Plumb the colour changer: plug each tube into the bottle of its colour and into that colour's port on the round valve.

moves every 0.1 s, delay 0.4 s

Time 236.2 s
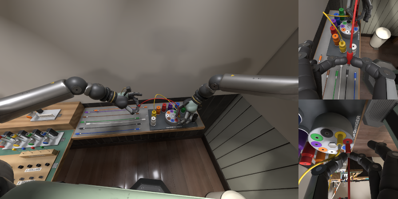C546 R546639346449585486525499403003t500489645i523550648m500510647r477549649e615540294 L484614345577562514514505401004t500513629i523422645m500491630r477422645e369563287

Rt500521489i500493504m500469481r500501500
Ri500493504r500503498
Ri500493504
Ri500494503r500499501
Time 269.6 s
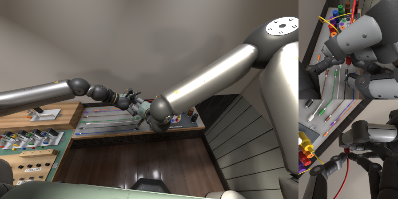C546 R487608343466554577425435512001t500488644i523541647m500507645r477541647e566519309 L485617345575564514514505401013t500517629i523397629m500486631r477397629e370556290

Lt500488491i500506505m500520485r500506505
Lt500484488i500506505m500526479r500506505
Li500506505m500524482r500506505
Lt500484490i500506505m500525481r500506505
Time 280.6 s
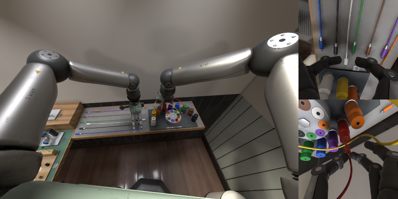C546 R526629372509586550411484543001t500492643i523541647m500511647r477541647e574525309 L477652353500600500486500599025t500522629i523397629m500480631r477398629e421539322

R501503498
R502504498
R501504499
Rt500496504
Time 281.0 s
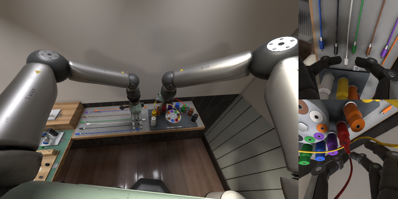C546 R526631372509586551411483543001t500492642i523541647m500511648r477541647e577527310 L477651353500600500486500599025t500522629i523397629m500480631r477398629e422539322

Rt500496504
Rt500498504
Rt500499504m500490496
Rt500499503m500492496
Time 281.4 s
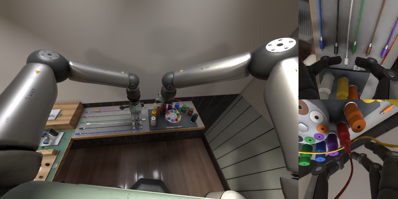C546 R526631372508586551411483543001t500493642i523541647m500512648r477541647e577528310 L477651353500600500486500599025t500522629i523397629m500480631r477398629e421539323

Rt500500502m500492497
hold
hold
R499502499
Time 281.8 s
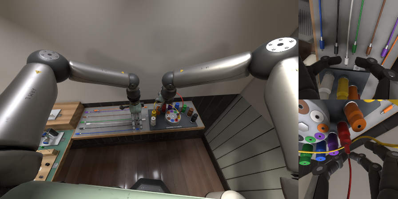C546 R526631373509585551411483543002t500490646i523541647m500510647r477541647e577528311 L477651353500600500486500599025t500522629i523397629m500480631r477398629e421539323

R498500499
R499500499
hold
Rt500501496
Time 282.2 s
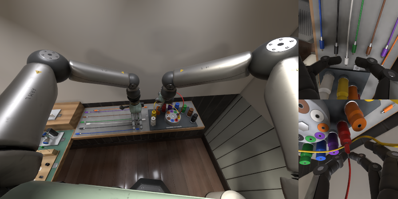C546 R527630373509585551411483543002t500490647i523541647m500509647r477541647e577528310 L477651353500600500486500599025t500522629i523397629m500480631r477398629e421539323

Rt500498497
R499501499t500497497
R499499499t500501496
Rt500506495
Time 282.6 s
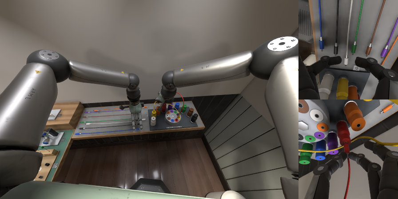C546 R526630372509586551411483543001t500488648i523541647m500507647r477541647e577527310 L477651353500600500486500599025t500522629i523397629m500480631r477398629e421539322

Rt500511496m500496498
R501499499
hold
hold
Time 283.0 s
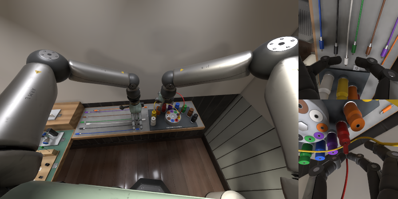C546 R526630372509586551411483543002t500485644i523541647m500505645r477541647e577527310 L477651353500600500486500599025t500522629i523397629m500480631r477398629e421539322

hold
hold
hold
hold
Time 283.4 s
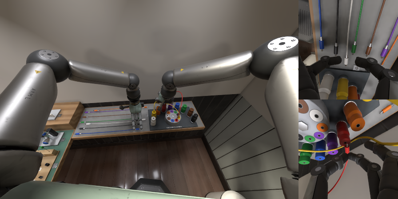C546 R526630372509586551411483543000t500492642i523541647m500506645r477541647e577527310 L477651353500600500486500599025t500522629i523397629m500480631r477398629e421539322

Rt500496502i500520501m500501501r500520501
Rt500499502i500561482m500498501r500561482
Rt500500502m500497501
Rt500502501m500495500r500538482
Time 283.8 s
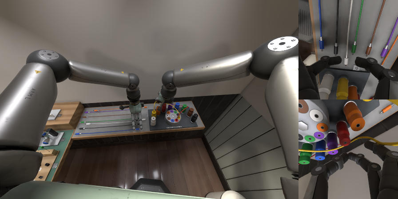C546 R526630372509586551411483543000t500492642i523541647m500506645r477541647e577527310 L477651353500600500486500599025t500522629i523397629m500480631r477398629e421539322

Rt500503501m500494500
Rt500505500
Rt500506500
Rt500507499
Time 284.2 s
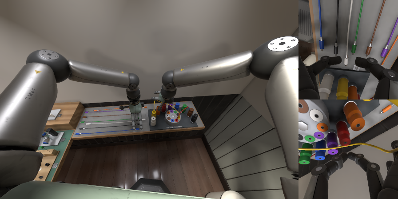C546 R526630372509586551411483543000t500490645i523595634m500506647r477596634e577527310 L477651353500600500486500599025t500522629i523397629m500480631r477398629e421539322

Rt500504498m500492496
R500499499t500511494i500498502m500481490r500498502
Rt500518490i500496503m500470482r500495504
Rt500524486i500494505m500464475r500493506
Ri500494505m500464475r500494505
Ri500494505r500494505
Ri500493505r500494505
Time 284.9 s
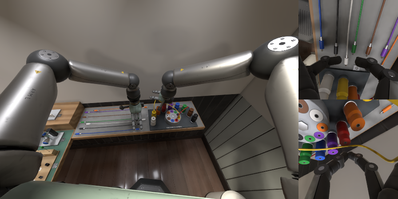C546 R526630372509586551411483543000t500492646i523602629m500505648r477602629e577527310 L477651353500600500486500599025t500522629i523397629m500480631r477398629e421539322

Ri500493504r500494504
Ri500493504
Ri500493504r500496502
Ri500494503r500495503
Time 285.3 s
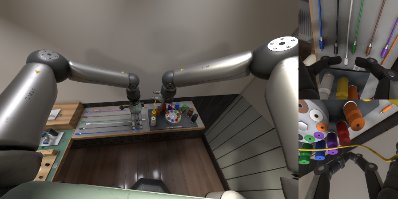C546 R526630372509586551411483543000t500494645i523595635m500504648r477595635e577527310 L477651353500600500486500599025t500522629i523397629m500480631r477398629e421539322

Ri500494503r500494503
Ri500495503r500494503
hold
Ri500496502r500496502
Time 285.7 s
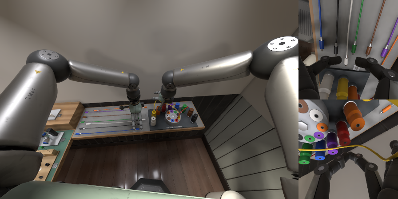C546 R526630372509586551411483543000t500494645i523587640m500504648r477589640e577527310 L477651353500600500486500599025t500522629i523397629m500480631r477398629e421539322

Ri500498501r500498501
Ri500496501r500497501
Ri500487505r500491504
Ri500487505r500487505
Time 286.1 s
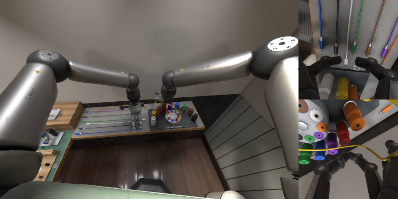C546 R526630372509586551411483543000t500494645i523581643m500504648r477582643e577527310 L477651353500600500486500599025t500522629i523397629m500480631r477398629e421539322

Ri500486504r500487505
Ri500489503r500490503
Ri500491502r500492502
Ri500492501r500494501
Rr500495501
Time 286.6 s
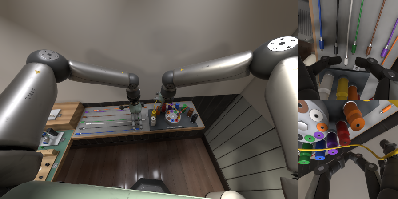C546 R526630372509586551411483543000t500494645i523570648m500504648r477573647e577527310 L477651353500600500486500599025t500522629i523397629m500480631r477398629e421539322

Ri500496500r500495500
Ri500496500r500496500
Ri500496500r500496500
Ri500496500r500496500
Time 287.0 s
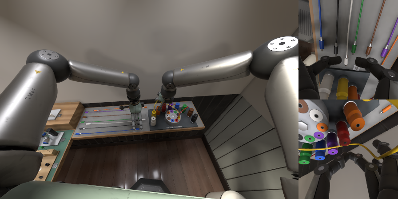C546 R526630372509586551411483543000t500494645i523558651m500504648r477562650e577527310 L477651353500600500486500599025t500522629i523397629m500480631r477398629e421539322

Ri500496499r500496500
R499492496i500496499r500496500
R499481493i500496499r500496500
R502469489499501500500i500496499r500496499
R508460486497502500500i500495499r500496499
R517457486494504501500i500496499r500496499e517474484
